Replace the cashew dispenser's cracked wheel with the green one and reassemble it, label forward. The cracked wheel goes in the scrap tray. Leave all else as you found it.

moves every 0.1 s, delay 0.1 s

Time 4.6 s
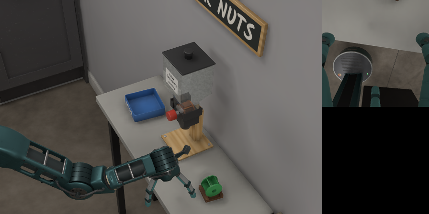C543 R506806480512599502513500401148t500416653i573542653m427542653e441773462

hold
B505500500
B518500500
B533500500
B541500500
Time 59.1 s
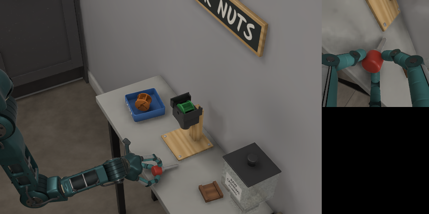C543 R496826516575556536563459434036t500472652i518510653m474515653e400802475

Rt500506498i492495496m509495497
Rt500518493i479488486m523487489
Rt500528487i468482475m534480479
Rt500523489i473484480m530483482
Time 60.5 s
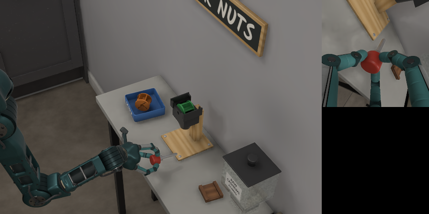C543 R494813521576553538562458434029t500475651i514508651m476514652e402801475

R490456528503498493500t500531482i465480470m540477471
R491457528503498494500
R494463525503499495500
R498470521503499496500i466481471
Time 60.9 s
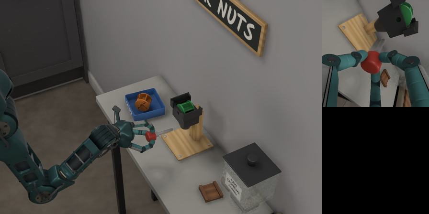C543 R490795532580544541559455433029t500475651i513508651m476514652e405801478

R504481516502499497500
R509490512
R508497506
hold
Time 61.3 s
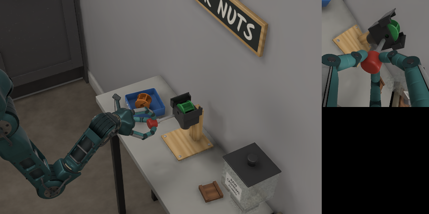C543 R493787539581541542558455432029t500475651i513508651m476514652e410799482

R500500500
hold
R500500500500500499500
R502500501501500498500
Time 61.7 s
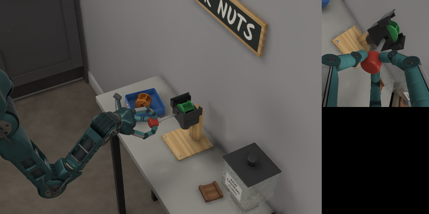C543 R493787539581541543558455433029t500475651i513508651m476514652e411799482

R504499502501501498500
R504499503
R504499503501500499500t500531482i466482472m540477470
R504500502i466482472
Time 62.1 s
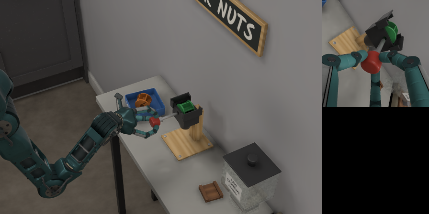C543 R494787540582538542557454432029t500475651i513508651m476514652e411799482

R505500502i466482472
R505499502i466482472
R505499503i466482472
R505500503i466482472
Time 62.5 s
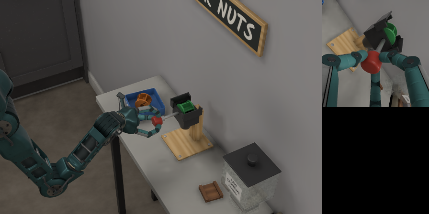C543 R496787541582538543557454431029t500475651i514508651m476514652e412799483

R504500502i466482472
R502500501i466482472
Ri466482472
Ri466482473
R500499500i466482473
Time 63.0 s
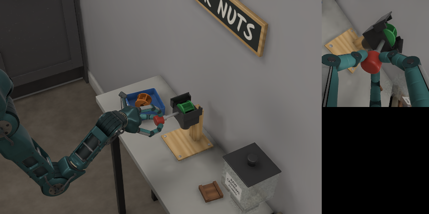C543 R498787542582538543557454432029t500475651i514508651m476514652e413798484

R501499501i466482473
R507500503i466482473
R513500506i466482473
R516500508i466483473
R516500509i466483473
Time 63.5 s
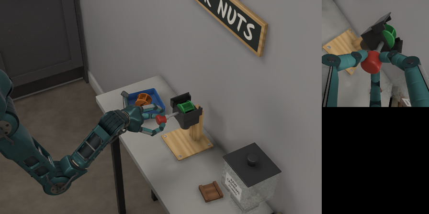C543 R501787543582538543557454431029t500475651i513508651m476514652e416798485

R516499509i466483473
R515499509i466483473
R512500507i466483473
R510500505i466483473
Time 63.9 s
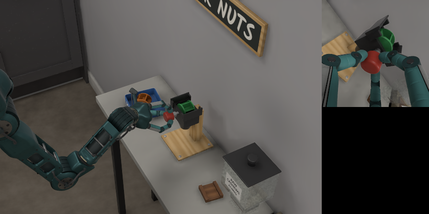C543 R507787547582538543557454431029t500475651i514508651m476514652e421795487

R508499504i466483473
R510499505i466483473
Ri466483473
R510500505i465480469m539477472
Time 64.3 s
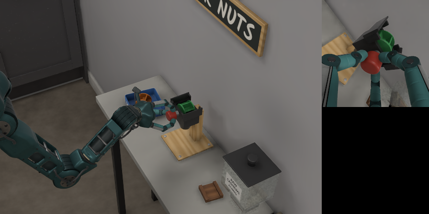C543 R509787548582538543557454432028t500475651i513508651m476514651e423794488

hold
hold
R512500506
R513500507
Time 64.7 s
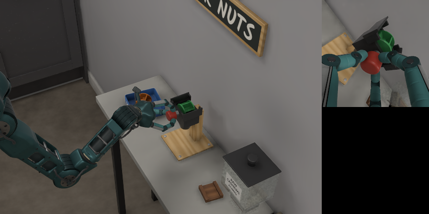C543 R509787548582539543557454432028t500475651i513507650m476514651e423794489

R513500507
hold
hold
R509500505
R505500503
